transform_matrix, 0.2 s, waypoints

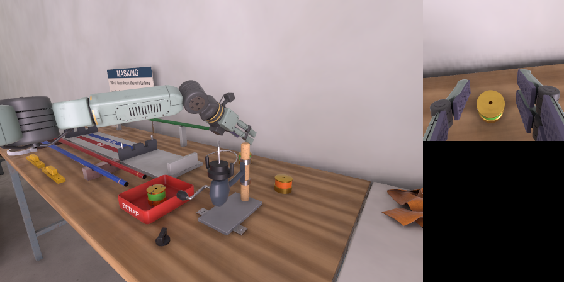R 1030 -49 107, 78 -22 -58, -26 -96 1, 55. Camera 345 -373 309, 80 53 -28, 54 -84 -3
matrix: 0.565 -0.263 0.782 1.030 -0.147 -0.965 -0.219 -0.049 0.812 0.009 -0.583 0.107; gripper: 0.055

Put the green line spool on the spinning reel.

matrix: 0.551 -0.270 0.790 1.044 -0.155 -0.963 -0.221 -0.051 0.820 -0.001 -0.573 0.084
